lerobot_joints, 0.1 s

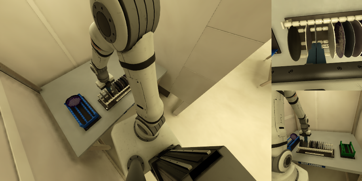R joints -19 12 131 0 37 -1, 410 121 119, 0 0 -100, 33 -94 0, 0. Torso joints 484. Camera -14 118 682, 48 -25 -84, -46 -89 0
{"j1.pos": -19.0, "j2.pos": 12.0, "j3.pos": 131.5, "j4.pos": 0.2, "j5.pos": 36.7, "j6.pos": -0.5, "grip.pos": 0, "t1.pos": 484.3}

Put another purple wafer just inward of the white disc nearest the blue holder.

{"j1.pos": -18.8, "j2.pos": 11.9, "j3.pos": 131.7, "j4.pos": 0.7, "j5.pos": 36.3, "j6.pos": -1.2, "grip.pos": 14, "t1.pos": 484.3}
